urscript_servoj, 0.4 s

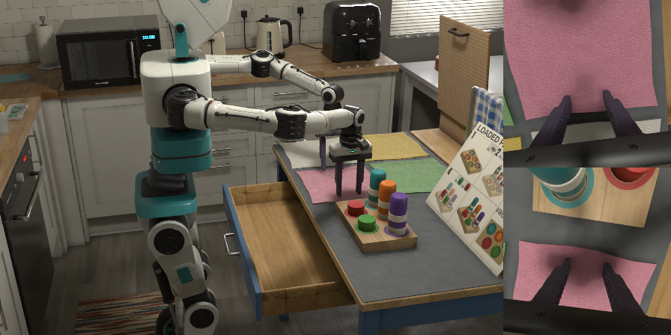R joints 87 29 -100 70 -89 78 -50, 565 -196 886, 0 0 -100, -100 -2 0, 56. L joints 90 2 -108 51 105 -72 -42, 568 0 888, 0 -10 -99, -100 -2 1, 56. Torso joints 398. Base. Camera 3 -1851 1776, 13 90 -42, 99 -16 -3
servoj([1.5188, 0.5069, -1.7437, 1.2234, -1.5472, 1.3670, -0.8733]) # right
rq_move(144) # right
servoj([1.5635, 0.0293, -1.8803, 0.8976, 1.8349, -1.2540, -0.7261]) # left
rq_move(143) # left
set_torso([0.398])
set_base([0.000, 0.000, 0.0000])

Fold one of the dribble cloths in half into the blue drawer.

servoj([1.5156, 0.5064, -1.7445, 1.2214, -1.5491, 1.3628, -0.8742]) # right
servoj([1.5575, 0.0287, -1.8769, 0.8950, 1.8283, -1.2530, -0.7260]) # left
set_base([0.000, 0.000, 0.0002])
